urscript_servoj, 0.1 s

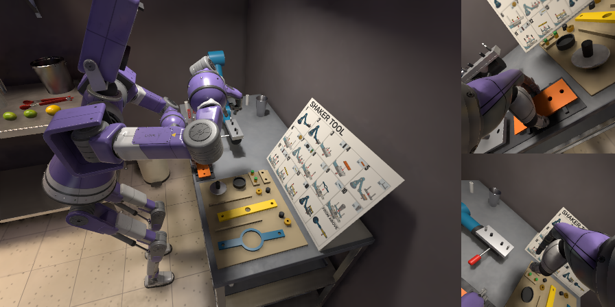R joints 119 27 -74 110 64 -94 69, 506 -4 307, 0 0 -100, 98 17 0, 11, tips 15 29 124, 15 65 125, 6 43 74, -10 40 66. L joints 65 31 -81 130 8 -99 83, 372 26 23, 0 0 -100, -100 1 0, 50, tips 15 -12 124, 23 -77 125, 6 -77 125, -10 -41 58. Torso joints 432. Base. Camera 303 -792 796, 19 73 -65, 97 -25 -1
servoj([2.0787, 0.4692, -1.2838, 1.9283, 1.1113, -1.6425, 1.2028]) # right
rq_move(226) # right
set_thumb([0.015, 0.029, 0.124]) # right
set_index([0.015, 0.065, 0.125]) # right
set_middle([0.006, 0.043, 0.074]) # right
set_ring([-0.010, 0.040, 0.066]) # right
servoj([1.1430, 0.5425, -1.4069, 2.2612, 0.1360, -1.7234, 1.4427]) # left
rq_move(121) # left
set_thumb([0.015, -0.012, 0.124]) # left
set_index([0.023, -0.077, 0.125]) # left
set_middle([0.006, -0.077, 0.125]) # left
set_ring([-0.010, -0.041, 0.058]) # left
set_torso([0.432])
set_base([0.000, 0.000, 0.0000])

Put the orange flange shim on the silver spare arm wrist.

servoj([2.0740, 0.4694, -1.2867, 1.9284, 1.1083, -1.6396, 1.2034]) # right
set_thumb([0.015, 0.028, 0.124]) # right
servoj([1.1937, 0.5607, -1.3678, 2.3226, 0.2147, -1.7775, 1.4333]) # left
rq_move(160) # left
set_thumb([0.016, -0.036, 0.121]) # left
set_index([0.022, -0.065, 0.124]) # left
set_middle([0.006, -0.065, 0.123]) # left
set_ring([-0.010, -0.042, 0.056]) # left
set_torso([0.433])
set_base([0.000, 0.000, -0.0002])
